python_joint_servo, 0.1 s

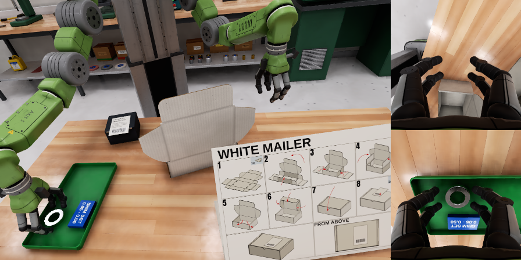R joints 37 29 11 42 150 99 -43, 492 -511 27, 0 0 -100, -90 43 0, 62, tips 18 -39 147, 18 39 146, -18 38 146, -18 -38 146. L joints 13 -18 53 79 117 152 -77, 440 282 171, -1 0 -100, 100 0 -1, 52, tips 19 34 147, 18 -34 146, -18 -34 146, -18 34 147. Torso joints 823. Base. Camera 999 -190 601, -74 23 -63, 38 92 -10
right.servo_j([0.653, 0.514, 0.186, 0.735, 2.616, 1.726, -0.742])
right.gripper.move(0.062)
right.move_thumb(0.018, -0.039, 0.147)
right.move_index(0.018, 0.039, 0.146)
right.move_middle(-0.018, 0.038, 0.146)
right.move_ring(-0.018, -0.038, 0.146)
left.servo_j([0.232, -0.309, 0.921, 1.379, 2.033, 2.647, -1.339])
left.gripper.move(0.052)
left.move_thumb(0.019, 0.034, 0.147)
left.move_index(0.018, -0.034, 0.146)
left.move_middle(-0.018, -0.034, 0.146)
left.move_ring(-0.018, 0.034, 0.147)
torso.move(0.823)
base.move(0.000, 0.000, 0.000)

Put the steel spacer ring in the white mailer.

right.servo_j([0.653, 0.531, 0.159, 0.714, 2.636, 1.680, -0.723])
right.move_middle(-0.018, 0.039, 0.146)
right.move_ring(-0.018, -0.039, 0.146)
left.gripper.move(0.053)
left.move_thumb(0.019, 0.035, 0.147)
left.move_ring(-0.018, 0.035, 0.147)
